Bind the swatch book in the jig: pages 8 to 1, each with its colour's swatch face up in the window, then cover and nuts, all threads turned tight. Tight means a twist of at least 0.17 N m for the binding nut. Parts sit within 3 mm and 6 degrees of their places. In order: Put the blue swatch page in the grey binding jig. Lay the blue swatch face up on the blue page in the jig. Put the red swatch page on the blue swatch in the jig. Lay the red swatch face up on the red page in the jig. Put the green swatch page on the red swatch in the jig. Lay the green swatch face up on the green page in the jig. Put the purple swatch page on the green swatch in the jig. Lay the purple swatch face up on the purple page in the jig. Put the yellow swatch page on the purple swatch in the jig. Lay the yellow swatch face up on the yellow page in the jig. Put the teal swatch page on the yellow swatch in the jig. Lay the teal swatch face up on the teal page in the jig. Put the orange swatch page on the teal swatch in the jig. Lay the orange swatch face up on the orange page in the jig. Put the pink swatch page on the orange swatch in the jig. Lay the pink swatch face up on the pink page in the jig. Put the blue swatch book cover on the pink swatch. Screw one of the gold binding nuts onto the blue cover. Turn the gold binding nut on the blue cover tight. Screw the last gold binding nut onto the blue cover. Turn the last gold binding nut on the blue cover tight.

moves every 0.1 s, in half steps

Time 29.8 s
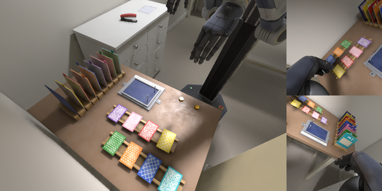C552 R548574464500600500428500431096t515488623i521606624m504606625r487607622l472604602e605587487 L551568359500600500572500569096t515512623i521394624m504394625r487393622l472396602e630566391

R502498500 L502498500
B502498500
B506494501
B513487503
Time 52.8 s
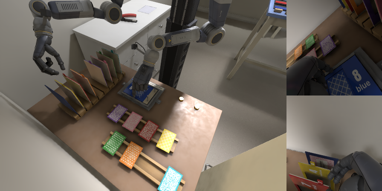C552 R410598365552581471446505416016t515531624i524562625m507563625r490540566l478539559e458572446 L496634371502600499554500584063t515507624i515400625m506457574r490460566l478460559e584585420

Ll501501501
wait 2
R510514497 L504476498t500503500i500498500
R520528493t500504500i500496500m500496500 L505452490
R523532491i500495500m500495500 L511446453
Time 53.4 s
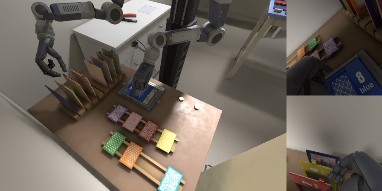C552 R411601364552581471446505416015t515532624i524562625m507562625r490540566l478539559e459573446 L496629370502600499554500584066t515509624i515399625m506457574r490460566l479461559e584585420

R521528491t500504500i500495500m500495500 L517454415
R514518495t500504500i500495500m500495500 L521472389502502502500
Rt500504500i500495500m500495500 L525490376
Rt500504500i500494500m500494500 L528498370
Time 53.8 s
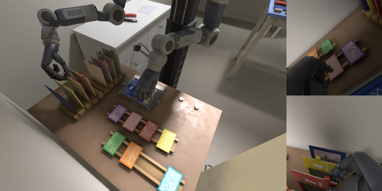C552 R414605362552581471446505416004t515537624i524555626m507555626r490540566l478539559e461575447 L500623347501600500555499584066t515509624i515400625m506457574r490460566l479461559e575586416

Rt500503499i499498499m500498499 L528500372
Rt501511496i499496498m499496497r500500498l501500499 L525504382
Rt502519492i498493496m499493495r500500497l501500497 L522512397500502502500
Rt503521491i498491496m499491495 L516524429
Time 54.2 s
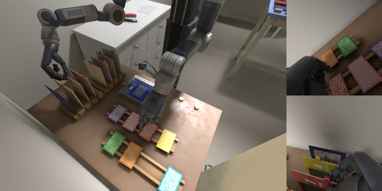C552 R414605362552581471446505416000t515539624i524554625m506554625r490540564l479539558e461575447 L505624321500600501555499583066t515509624i515400625m506457574r490460566l479461559e564586405

Ri498490496m499490495r500500497l501500497 L510532463
Rt502519492r500500497 L505522488
Rl500500498
R502498502i497490496r500500497l500500498
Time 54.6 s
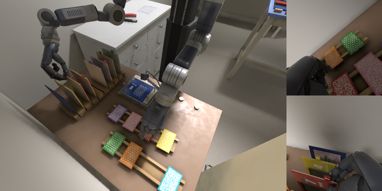C552 R414605362552581471446505416000t515539624i524554625m506554625r490540561l479539555e461575447 L506629315500600501555500583066t515509624i515400625m506457574r490460566l479461559e563586402

hold
Rr500501497l500501498
hold
L500500502
Rr500501499l500501499
hold
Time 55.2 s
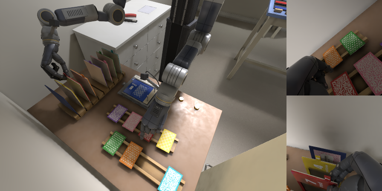C552 R414605362552581471446505416000t515539624i523554625m506554625r490541557l478541552e461575447 L506629316500600500555500583066t515509624i515400625m506457574r490460566l479461559e563586402

hold
Rr499501499l500501499 L502516502
L502532502
L502536502
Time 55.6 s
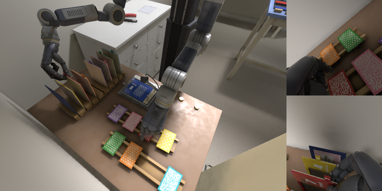C552 R414605362552581471446505416000t515539624i523554625m506554625r490542556l478542551e461575447 L506634316500600500555500583066t515509624i515400625m506457574r490460566l479461559e563586402

L500530502
L500518502
hold
hold
Lt500494501i500502500
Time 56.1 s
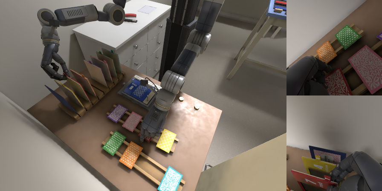C552 R414605362552581471446505416000t515539624i523554625m506554625r490542556l478542551e461575447 L506637316500600500555500583066t515509624i515400625m506457574r490460566l479461559e563586403

Lt500493501i500503500
hold
Lt499500500i500496499
Lt500496501i500498500m500500499r500500499l500500499
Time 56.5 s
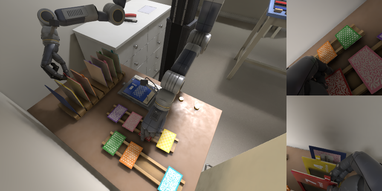C552 R414605362552581471446505416000t515539624i523554625m506554625r490542556l478542551e461575447 L506637316500600500555500583060t515505624i515404627m506457574r490460566l479461559e563586403

Lm500500497r500500497l500500498
Ll500500497
Li500501500m500500497r500500497
Lm500500497r500499498l500499498
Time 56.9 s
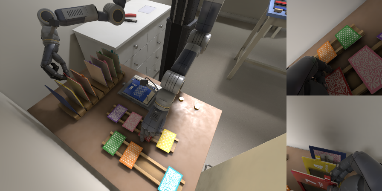C552 R414605362552581471446505416000t515539624i523554625m506554625r490542556l478542551e461575447 L506637316500600500555500583058t515502625i515402626m506457571r490460563l479461557e563586403

Li500502501
Lr500499499
hold
Lt500498500
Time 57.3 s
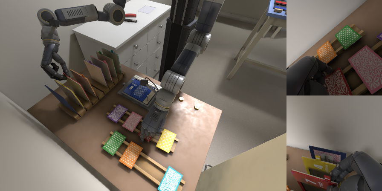C552 R414605362552581471446505416000t515539624i523554625m506554625r490542556l478542551e461575447 L506637316500600500555500583058t515503625i515403626m506457569r490459561l478460555e563586403

R502494502 L502496502t500497500
R500474500 L502478502
R502450500 L504458498
R512428495498500496500 L509436485
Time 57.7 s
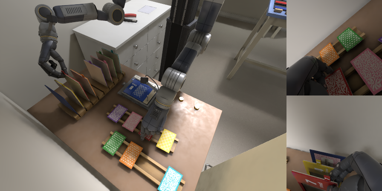C552 R414600362552581471446505416000t515539624i523554625m506554625r490542556l478542551e460574446 L506633315500600500555500583058t515503625i515404627m506457569r490459561l478460555e563586402

R527418488493500490500 L516426473
R555416479487500481500 L518438469
R580422471482500469500 L514460473
R597430472482504461500 L509480485
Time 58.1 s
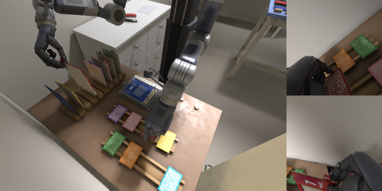C552 R426582357562570464446505416000t515539624i523554625m506554625r490542556l478542551e463574444 L509620309500600500555500583058t515503625i515404627m506457569r490459561l478460555e560585397

R599438486485510457500
R593466520497522450500 L502498502
R585498555511534441500t501518493i498489496r500501500
R577520574520540439500
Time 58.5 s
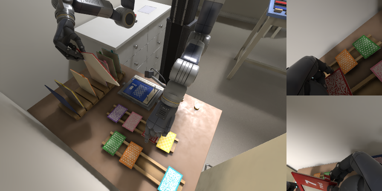C552 R447573360576543451438525426000t515539624i523554625m506554625r490542556l478542551e476581452 L510619308500600500555500583058t515503625i515404627m506457569r490459561l478460555e560585397

R571528582524542440500
R569530582527542442500
R567530582529540442500
R569530582527540442500
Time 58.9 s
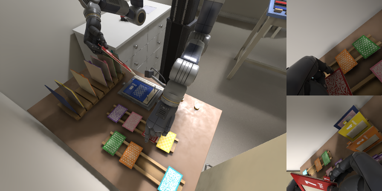C552 R462579377571521433438565455000t514539624i524553625m506554625r490543556l478542551e489587476 L510619309500600500555500583058t515503625i515404627m506457569r490459561l478460555e560585397

R571532582527540442500
R569534580527540442500
R565540574525538444500
R548560557521532453500
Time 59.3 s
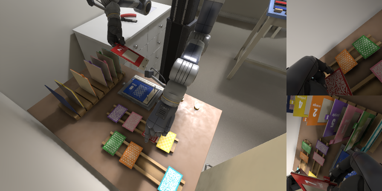C552 R476586393554509416463592487000t514539624i524553625m506554625r490543556l478542551e498582503 L510619309500600500555500583058t515503625i515404627m506457569r490459561l478460555e560585397

R528580536518526461500
R513592519512520471500
R502596508509514481500t502520492m500491496e503492516
R496596504507510484500
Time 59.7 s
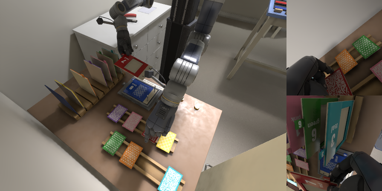C552 R479605398541507409485599501000t514539624i524553625m506554625r490543556l478542551e502577512 L510619308500600500555500583058t515503625i515404627m506457569r490459561l478460555e560585396

R496590504507510486500
R496572504507510490500
R498550504506506492500 L502498502
R500526504
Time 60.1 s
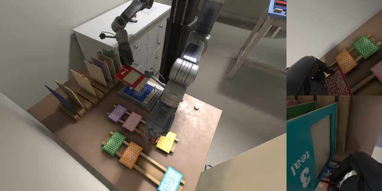C552 R478621398536508407494600506000t514539624i524553625m507554625r490543556l478542551e502578511 L510619309500600500555500583058t515503625i515404627m506457569r490459561l478460555e560585396

hold
R502498502500500500500
hold
R504498500
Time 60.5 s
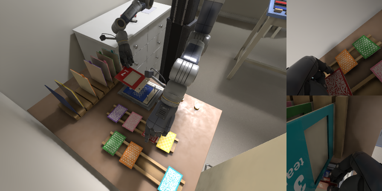C552 R478622398536508407495600507000t514539624i524553625m507554625r490543556l478542551e502578511 L510619308500600500555500583058t515503625i515404627m506457569r490459561l478460555e560585396

R511496489500502496500
R523492479500504492500
R529492474500504492500t503520492
R531492474500502492500
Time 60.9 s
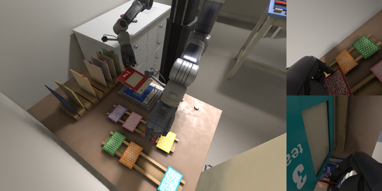C552 R482621394534506406499600507000t514539624i524553625m507554625r490543556l478542551e501579509 L510619308500600500555500583058t515503625i515404627m506457569r490459561l478460555e560585396

R527496478
R523500485500500498500
R521500489
R519502491
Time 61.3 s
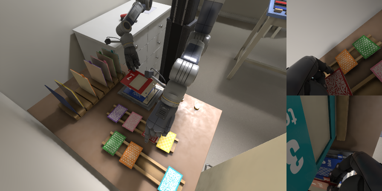C552 R488621390534506406502600507000t514539624i524553625m507554625r490543556l478542551e500580508 L510619308500600500555500583058t515503625i515404627m506457569r490459561l478460555e560585396

R512504495
R504508500
R500510502
R500510502500500500500 Lt499496501i500499500
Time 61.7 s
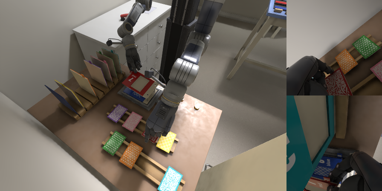C552 R489623389534506406502600507000t514539624i524553625m507554625r490543556l478542551e500580507 L510619308500600500555500583058t515503625i515404627m506457569r490459561l478460555e560585396

R500510500504500502500
R502512500506500504500
R502512500508500506500 Lt500499500i500502500
R502512500508500506500
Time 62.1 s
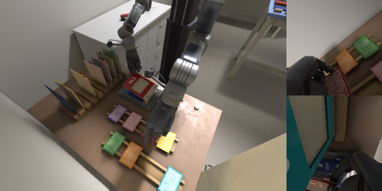C552 R489626389534511407499599511000t515539624i524553625m507554625r490543556l478542551e499581506 L510619308500600500555500583057t514501625i515402626m506457569r490459561l478460555e560585396

R502512500508500504500
R502512500508500504500 Lt500497500i500502501
R502508500
R502502500502500502500 Li500503501
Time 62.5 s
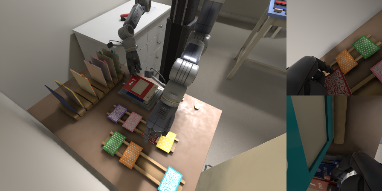C552 R489629389534517407497599516000t515539624i524553625m507554625r490543556l478542551e499581504 L510619308500600500555500583057t514501625i515402626m506457569r490459561l478460555e560585396

hold
Lt501498500
Rt502515495i498492497m499493497 L500498506
R504498500506500502500t501505499i499497499m500498499 L495500524
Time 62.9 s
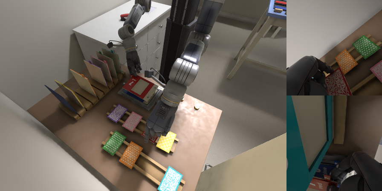C552 R489629389533517407496598517000t515539624i524554626m507554625r490543556l478542551e498581504 L510619309500600500555500583057t515502624i515403626m506457569r490459561l478460555e560585397

R504496500514500505500t500499500i500501500m500501500 L489504551
R502494502518500507500t500498500i500502500m500502500 L483506585
R500496502520500507500t500497500i500503500m500503500 L477508612
R498498506525500509500t499496500i500503500m500504500 L473510624500498500500
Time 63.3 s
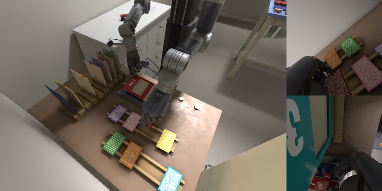C552 R489629389533530410492595529005t515536624i524557626m507556625r490543556l478542551e497583501 L506621326500600500555500583057t515502624i515403626m506457569r490459561l478460555e567587408

R495500512527498510500t500494500i500507499m500506500r500499502l501498502 L472510630
R487500523523500509500t500496500i500505499r500498506l500499502 L472510630
R484496533514500505500m499503500r500499504l501498506 L472512628
R482486541506498504500r500499503l500499503 L473516620
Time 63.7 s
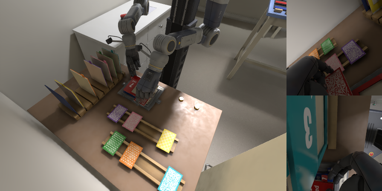C552 R487629393531546417487589544016t515532624i524563625m507562626r490541561l478540554e496584499 L500623354500600500555500584057t515502624i515403626m506457569r490459561l478460555e579586419

R485472545500496504500r500500502l501498503 L478520605500498500500
R493440543496490506500r500500502l501499503 L484530573
R498410538493482512500r500500502e504488530 L492536541
R484400537491470525500r500500502e499490524 L497524516
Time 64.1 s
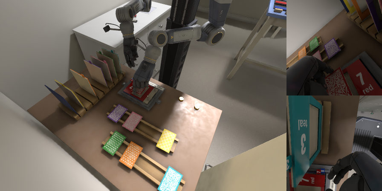C552 R485616403535546418478589541016t515531624i524563625m506562625r490541563l479539558e499581505 L496629371500600499554500584057t515502624i515403626m506457568r490459561l478460555e584585420

R462406538488456535500r500500502l500500501e501492516
R446424535486446541500r500500502
R440440530485442543500
R435450526485442545500
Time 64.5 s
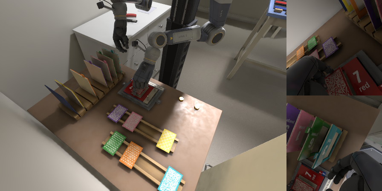C552 R474599411549551430442580517016t515531624i524563625m506562625r490541565l479538559e499580507 L496630371500600500554500584057t515502624i515403626m506457568r490459561l478460555e584585420

R433454520485442545500
R434462510483442545500
R436470500483442545500
R435480490481440543500
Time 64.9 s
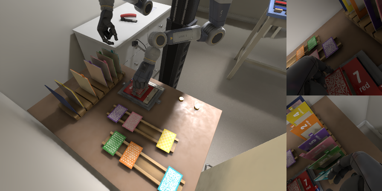C552 R460591414557562447420555478016t515531624i524563625m506562625r490541566l479538559e498583498 L496630371500600500554500584057t515502624i515403626m506457568r490459561l478460555e584585420

R435486480480440541500
R432492474480440541500
R436498470480440541500
R444512475482446539500 L502500502
